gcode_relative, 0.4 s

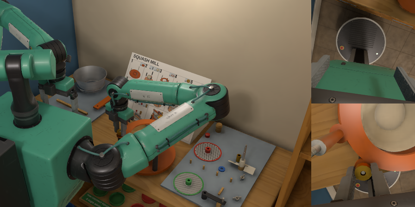R 424 -93 136, 0 0 -100, -25 -97 0, 26. L 225 21 347, 1 0 -100, 0 -100 0, 110. Base. Camera -575 -683 1108, 74 33 -58, 42 -91 3

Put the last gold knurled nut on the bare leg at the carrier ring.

T1 G91 G1 X0.1 Y0.0 Z0.0 A0.0 B0.2 C-43.1 S0.0
